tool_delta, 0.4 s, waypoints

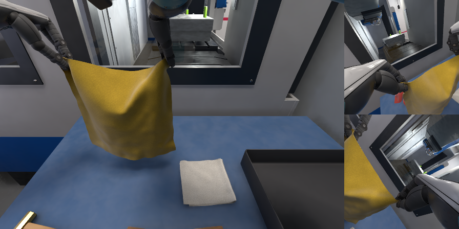R -9 104 348, 14 97 20, -17 -18 97, 0, tips 10 40 124, 21 44 124, 7 54 128. L -232 111 348, 43 90 5, -8 9 -99, 0, tips 15 -43 125, 21 -52 126, 5 -50 125. Base. Head 0 36. Camera 468, 0 58 81, 100 0 0

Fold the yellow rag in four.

R500500500500500500500t509531485i498484491m498484492 L500500500500500500501t504469485i497521490m500509495
